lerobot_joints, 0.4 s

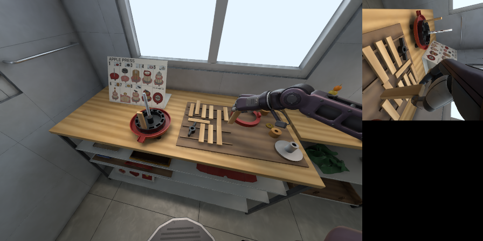R joints 111 75 -110 108 102 -39 -61, 524 -271 186, 59 -14 -79, 23 97 0, 13, tips 13 22 104, 13 57 105, 6 37 59, -8 34 53, -18 33 48. Torso joints 601. Base. Camera 132 -6 525, 71 -3 -70, -4 -100 0
{"j1.pos": 110.7, "j2.pos": 75.3, "j3.pos": -109.7, "j4.pos": 108.1, "j5.pos": 102.2, "j6.pos": -38.7, "j7.pos": -61.5, "grip.pos": 16, "thumb_x.pos": 12.7, "thumb_y.pos": 21.8, "thumb_z.pos": 104.4, "index_x.pos": 12.9, "index_y.pos": 56.9, "index_z.pos": 105.5, "middle_x.pos": 5.6, "middle_y.pos": 36.9, "middle_z.pos": 59.2, "ring_x.pos": -8.2, "ring_y.pos": 34.0, "ring_z.pos": 52.7, "little_x.pos": -18.1, "little_y.pos": 33.2, "little_z.pos": 47.5, "t1.pos": 601.1, "forward.pos": 0.0, "left.pos": 0.0, "turn_left.pos": 0.0}

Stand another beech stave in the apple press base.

{"j1.pos": 110.4, "j2.pos": 66.6, "j3.pos": -108.4, "j4.pos": 110.3, "j5.pos": 101.0, "j6.pos": -40.3, "j7.pos": -52.6, "grip.pos": 0, "thumb_x.pos": 13.7, "thumb_y.pos": 31.8, "thumb_z.pos": 102.4, "index_x.pos": 13.9, "index_y.pos": 46.9, "index_z.pos": 103.5, "middle_x.pos": 5.6, "middle_y.pos": 36.9, "middle_z.pos": 56.6, "ring_x.pos": -8.2, "ring_y.pos": 34.5, "ring_z.pos": 50.7, "little_x.pos": -18.1, "little_y.pos": 34.2, "little_z.pos": 45.5, "t1.pos": 601.6, "forward.pos": 0.2, "left.pos": -0.2, "turn_left.pos": 0.0}
